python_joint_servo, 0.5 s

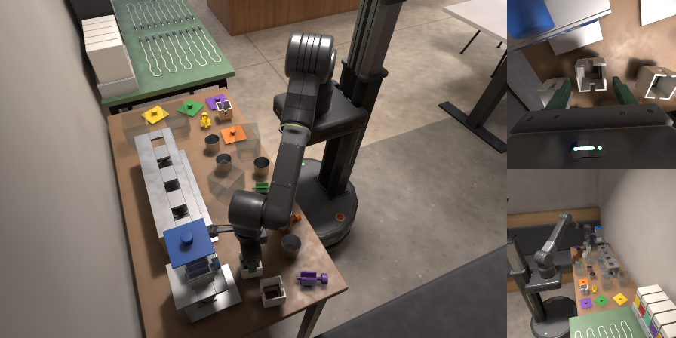R joints -52 64 51 0 65 64, 524 488 105, 0 0 -100, -21 -98 0, 72. Torso joints 475. Base. Camera 652 853 912, -24 -61 -76, -92 39 -1
arm.servo_j([-0.907, 1.115, 0.899, 0.003, 1.128, 1.120])
arm.gripper.move(0.072)
torso.move(0.475)
base.move(0.000, 0.000, 0.000)

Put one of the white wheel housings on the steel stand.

arm.servo_j([-0.906, 1.141, 0.902, 0.003, 1.099, 1.120])
